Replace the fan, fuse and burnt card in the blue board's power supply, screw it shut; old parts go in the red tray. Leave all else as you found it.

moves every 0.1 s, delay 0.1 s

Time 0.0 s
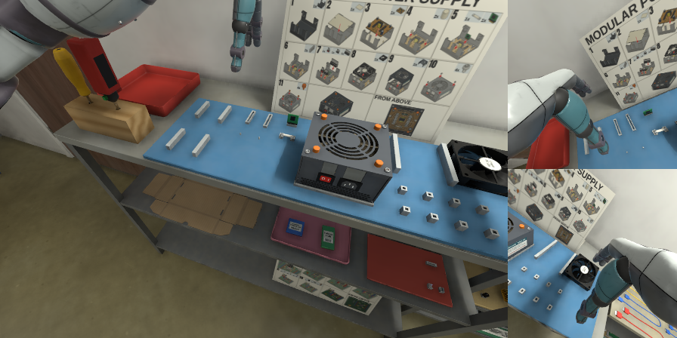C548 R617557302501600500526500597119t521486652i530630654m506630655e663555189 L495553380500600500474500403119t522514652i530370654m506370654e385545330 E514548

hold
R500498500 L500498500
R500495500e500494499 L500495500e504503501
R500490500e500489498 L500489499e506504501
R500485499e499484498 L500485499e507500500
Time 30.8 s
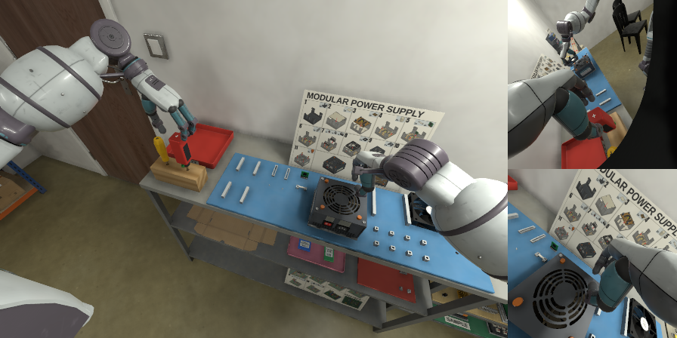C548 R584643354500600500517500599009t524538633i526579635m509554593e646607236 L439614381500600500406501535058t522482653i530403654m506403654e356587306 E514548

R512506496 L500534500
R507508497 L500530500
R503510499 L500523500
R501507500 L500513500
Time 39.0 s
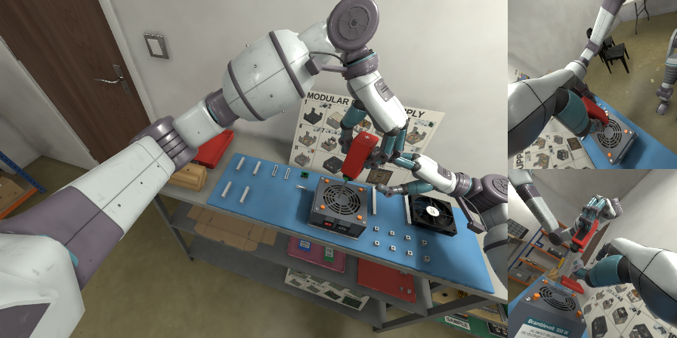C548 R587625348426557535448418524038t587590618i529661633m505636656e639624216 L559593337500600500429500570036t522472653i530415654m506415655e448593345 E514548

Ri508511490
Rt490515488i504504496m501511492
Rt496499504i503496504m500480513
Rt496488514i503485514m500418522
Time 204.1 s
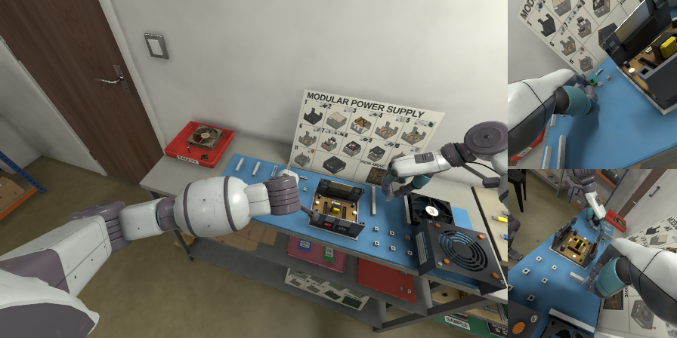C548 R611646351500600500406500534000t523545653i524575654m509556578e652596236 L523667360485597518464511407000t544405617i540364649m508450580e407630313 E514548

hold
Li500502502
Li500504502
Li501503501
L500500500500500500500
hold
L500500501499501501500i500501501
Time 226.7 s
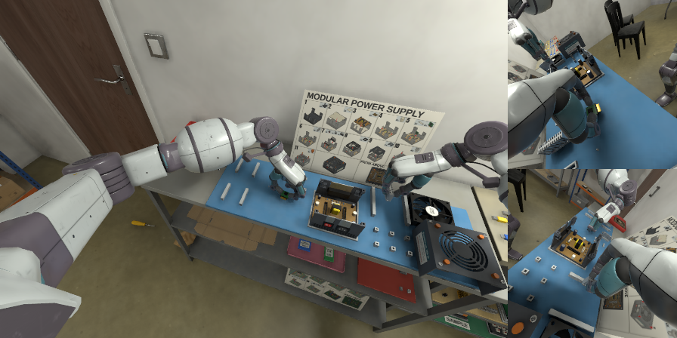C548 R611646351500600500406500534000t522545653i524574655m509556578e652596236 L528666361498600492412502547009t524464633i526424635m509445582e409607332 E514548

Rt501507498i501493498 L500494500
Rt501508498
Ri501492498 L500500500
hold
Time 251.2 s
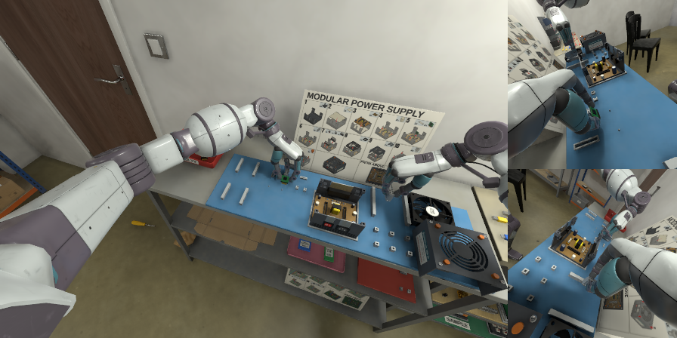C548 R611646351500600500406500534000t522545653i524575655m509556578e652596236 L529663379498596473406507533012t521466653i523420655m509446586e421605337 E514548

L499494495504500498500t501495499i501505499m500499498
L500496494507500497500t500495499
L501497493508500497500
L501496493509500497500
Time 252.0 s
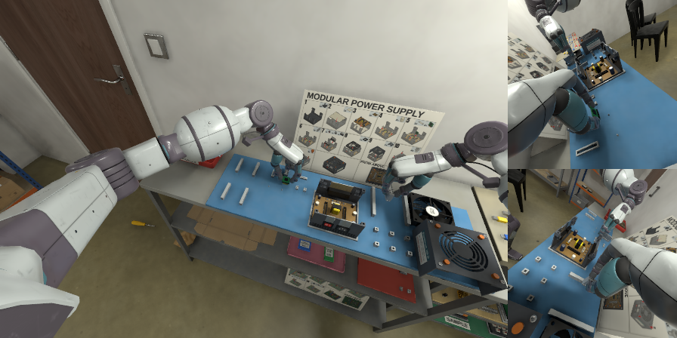C548 R611646351500600500406500534000t522545653i524575655m509556578e652596236 L529659375505600492406507533012t521465653i524421655m509445584e409606332 E514548

L501497493508500497500
L501497493509500496500
L501498492509500496500e484499494
L500497493508500497500e485498495
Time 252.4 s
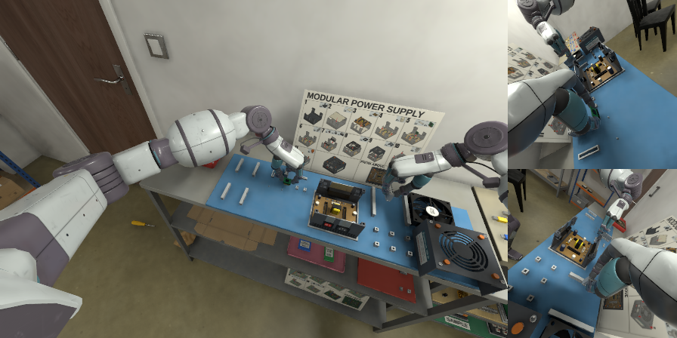C548 R611646351500600500406500534000t522545653i524575655m509556578e652596236 L530658373508600502406507534012t521465653i524421655m509445584e405607330 E514548

L501496493508500497500e487499494
L500498493508499497500
L501498494508499497500
L500499495506500498500
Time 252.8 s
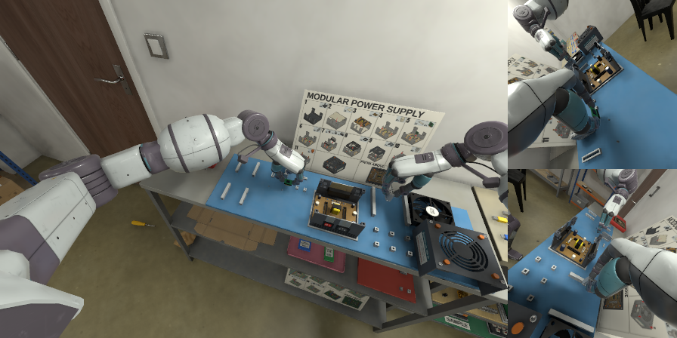C548 R611646351500600500406500534000t522545653i524575655m509556578e652596236 L530657371513598514406507534012t521465653i524421655m509445584e399606328 E514548

L500499497504500498500
hold
L500500500500500500500
Rt502507498i501494498
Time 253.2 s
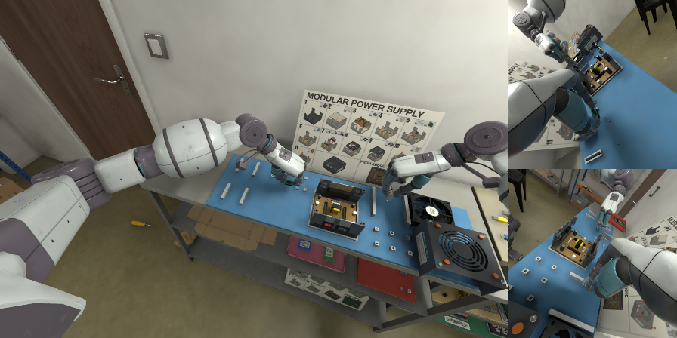C548 R611646351500600500406500534000t522545653i524575655m509556578e653596236 L530657369515597520406507534012t521465653i524421655m509445584e397607327 E514548

hold
L502499498
L510494492
Rt501508498i501492498 L520488485
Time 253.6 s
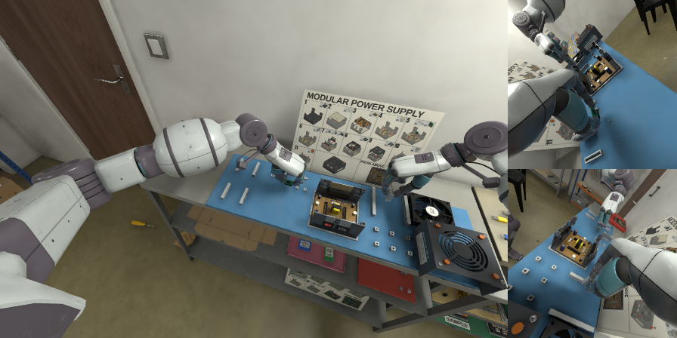C548 R611646351500600500406500534000t523545653i524575655m509556578e653596236 L531656369515597520406507535012t521465653i524421655m509445584e397607327 E514548

L533485478
L542486474
L549492475
L552497478
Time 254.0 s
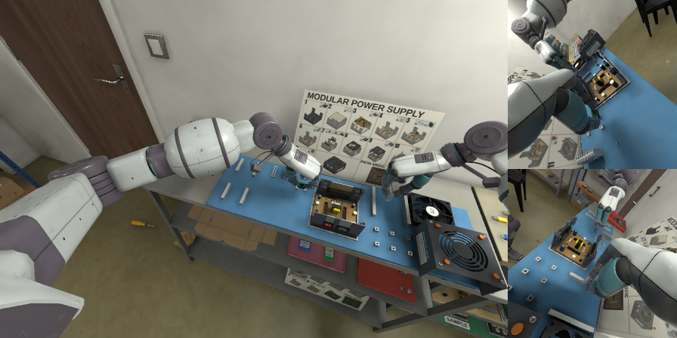C548 R611646351500600500406500534000t523545653i524575655m509556578e653596236 L545651360515597520406507535012t521465653i524421655m509445584e409609331 E514548

Rt501507498i501493498 L550501481t502495499i500505499m500500499
L545502483e538506507
L533505488
L521507492
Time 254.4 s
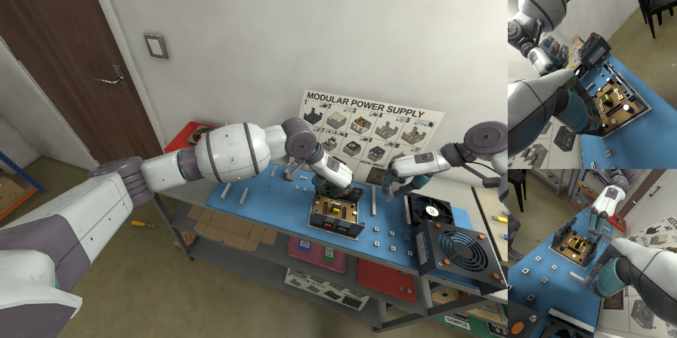C548 R611646351500600500406500534000t523545653i524575655m509556578e652596236 L562651353514597520406507535012t522465653i523421655m509445583e422612333 E514548

L509511497
L503513498
L500510499
hold
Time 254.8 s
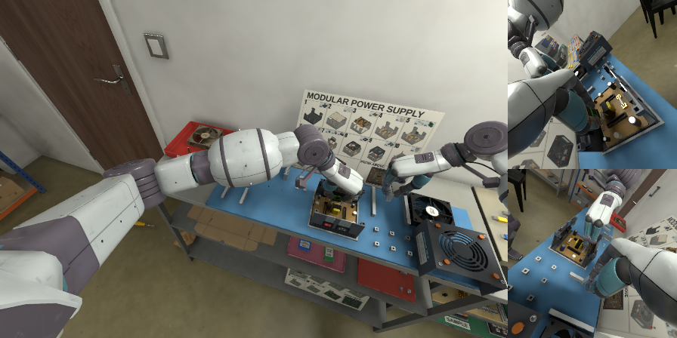C548 R611646351500600500406500534000t523545653i524575655m509556578e652596236 L568655351514597520406507535012t523465653i523421655m509445583e427614333 E514548

hold
hold
L501501501t499495499
L502502502
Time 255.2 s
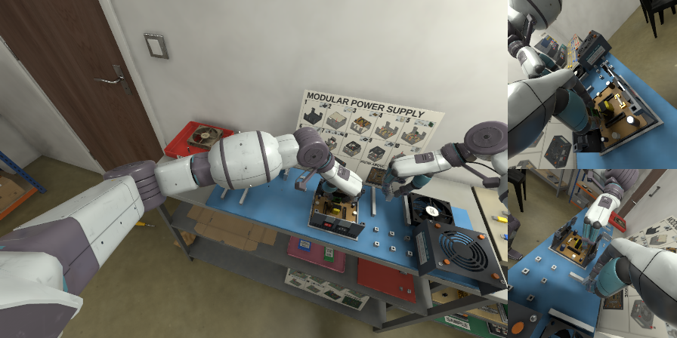C548 R611646351500600500406500534000t523545653i524575655m509556578e652596236 L568656351515597520406507535012t523465653i523421655m509445583e427614332 E514548

L502502502500499500500
L502502501
hold
hold
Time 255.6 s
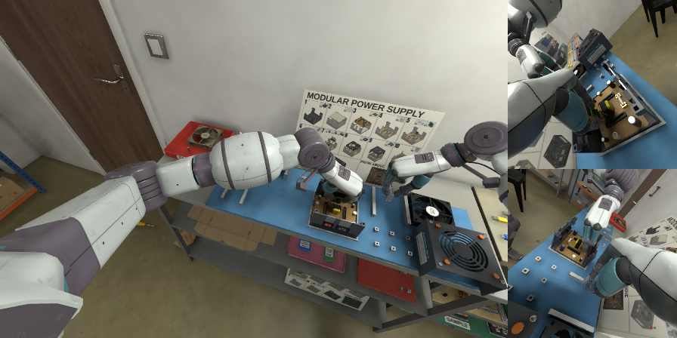C548 R611646351500600500406500534000t523545653i524575655m509556578e652596236 L569657351515597520406507534012t522465653i523421655m509445583e428615332 E514548

hold
L500501500
L500502500
L500502500
L500502500
hold
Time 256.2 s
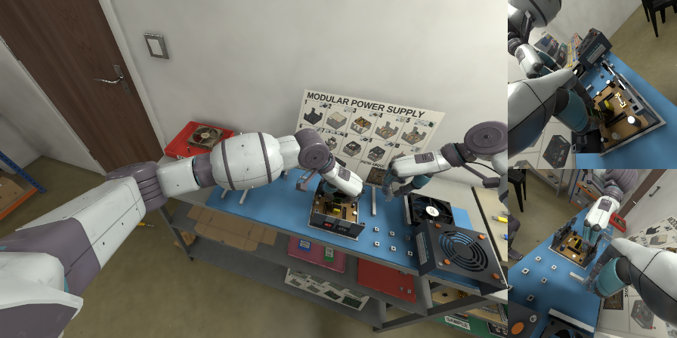C548 R611646351500600500406500534000t523545653i524575655m509556578e652596236 L569658351515597520406507534012t521465653i523421655m509445583e428615332 E514548

L500501500
L500501500
hold
hold
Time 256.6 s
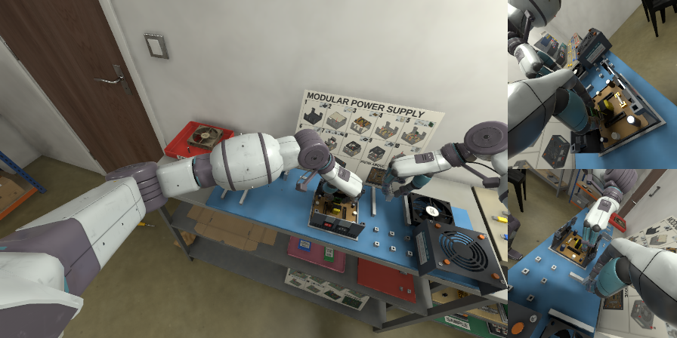C548 R611646351500600500406500534000t523545653i524575655m509556578e653596236 L569658351515597520406507534012t521465653i523421655m509445583e428615332 E514548

Rt500506498
L500500500
L500499500
L500498500
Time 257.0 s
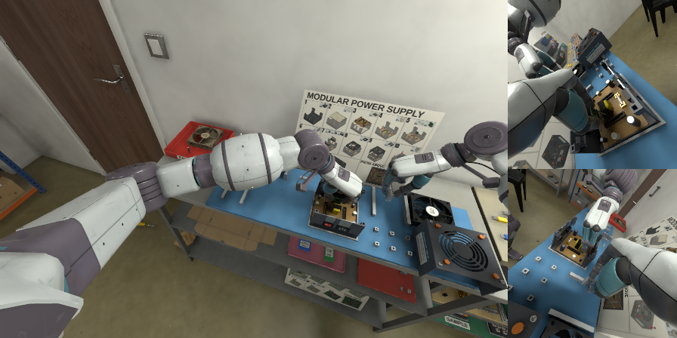C548 R611646351500600500406500534000t522545653i524575655m509556578e653596236 L569658351515597520406507534012t521465653i523421655m509445583e428615332 E514548

L500498501497500501500
L500498502494500502500
Rt500508498i501492498 L500499502493500503500
L500500501493500503500
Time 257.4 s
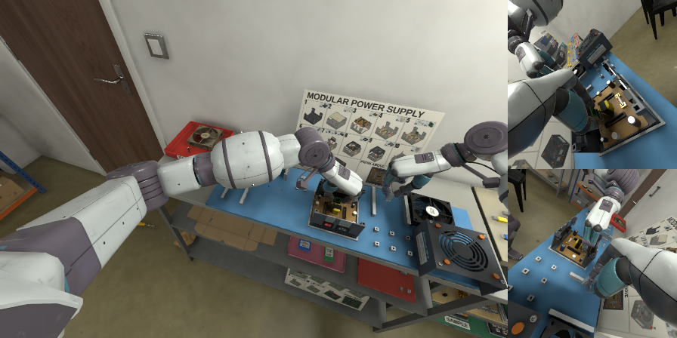C548 R611646351500600500406500534000t522545653i524575655m509556578e653596236 L569657351513598515406507533012t521465653i523421655m509445583e430614333 E514548

hold
hold
L500500500499500500500
Rt501507498i501493498
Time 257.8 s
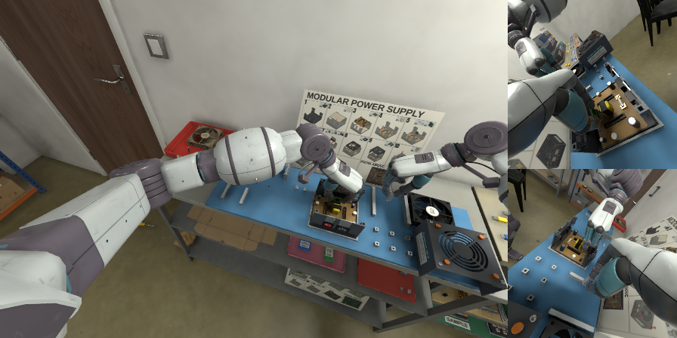C548 R611646351500600500406500534000t522545653i524575655m509556578e652596236 L569657351511599510406507533012t521465653i523421655m509445583e431614333 E514548

hold
hold
L500501500
Rt501506498m500500501 L500502500
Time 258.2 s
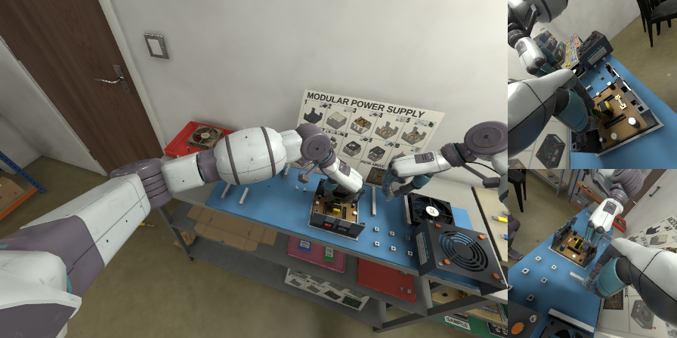C548 R611646351500600500406500534000t522545653i524575655m509556578e652596236 L569658351511599509406507533012t521465653i523421655m509445583e431614333 E514548

L500503499
Ri501494498 L501503499
Ri501493498
Rt501507498 L500502500
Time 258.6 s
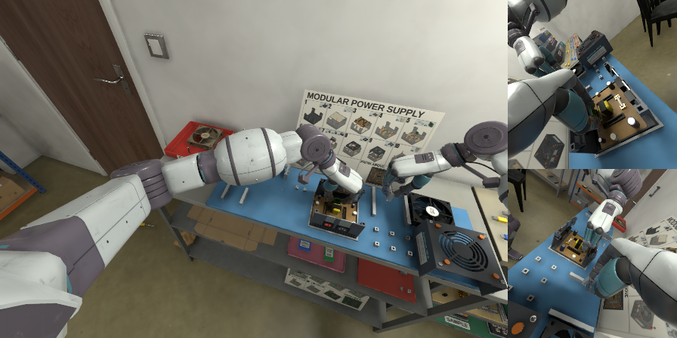C548 R611646351500600500406500534000t522545653i524575655m509556579e653596236 L569658351511599509406507533012t521465653i523421655m509445583e431614333 E514548

Rt501508498i501492498
hold
hold
L500499500
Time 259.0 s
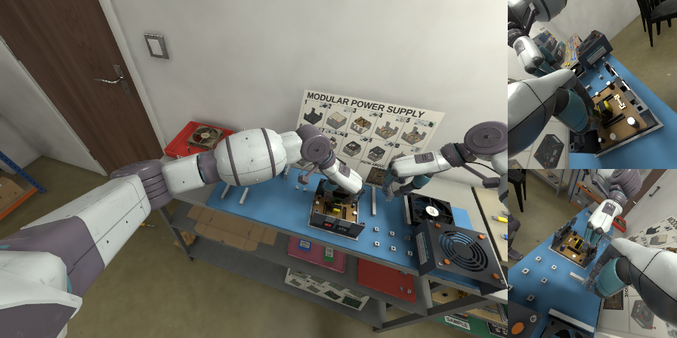C548 R611646351500600500406500534000t522545653i524575655m509556579e653596236 L569659351511599509406507533012t521465653i523421655m509445583e431614333 E514548

Ri501493498 L500498500
hold
hold
Rt501507498 L500499500
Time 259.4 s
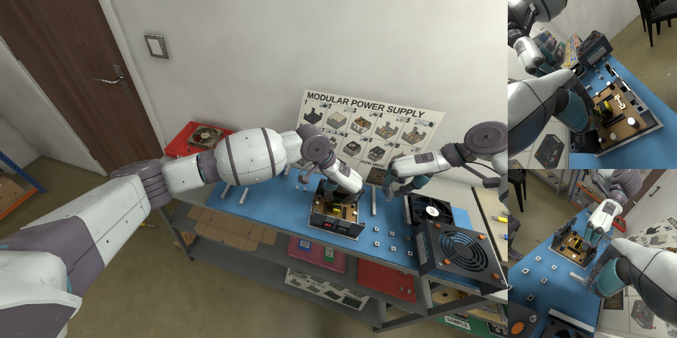C548 R611646351500600500406500534000t522545653i524575655m509556579e652596236 L569658351511599509406507533012t521465653i523421655m509445583e431614333 E514548

hold
hold
hold
L500501500
L500503500
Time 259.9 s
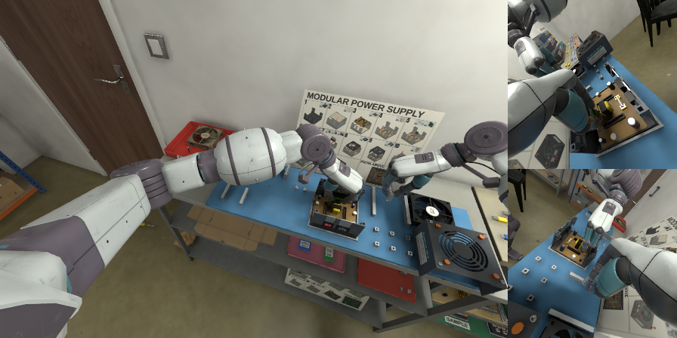C548 R611646351500600500406500534000t522545653i524575655m509556579e652596236 L569658351511599509406507533012t521465653i523421655m509445583e431614333 E514548

L500503500
hold
hold
L500500500
L500498500
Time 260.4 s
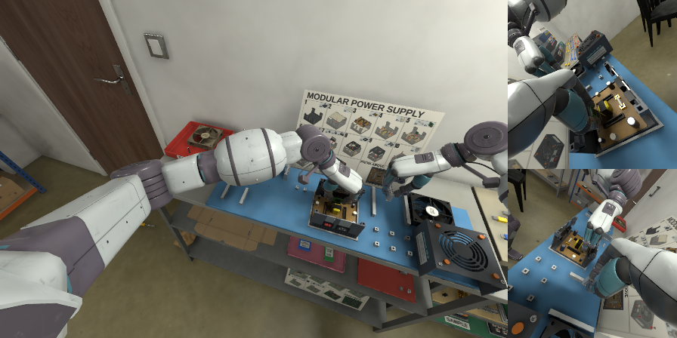C548 R611646351500600500406500534000t522545653i524575655m509556579e653596236 L569658351511599509406507533012t521465653i523421655m509445583e431614333 E514548

L501498500
L502498500
hold
hold
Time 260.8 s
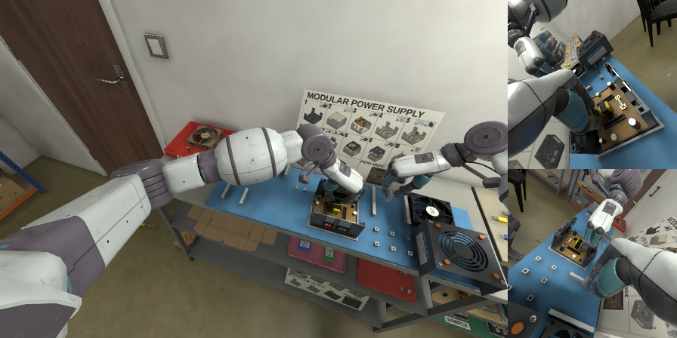C548 R611646351500600500406500534000t522545653i524575655m509556579e652596236 L569658351511599509406507533012t521465653i523421655m509445583e431614333 E514548

hold
hold
hold
L499501500
L499502500
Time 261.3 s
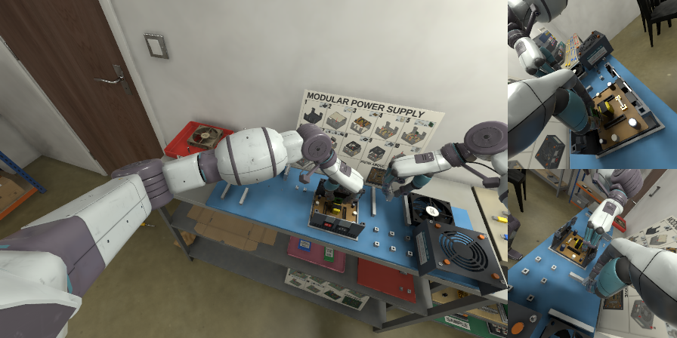C548 R611646351500600500406500534000t522545653i524575655m509556579e652596236 L569658351511599509406507533012t521465653i523421655m509445583e431614333 E514548

L499503499
L500503500
L500503500
hold
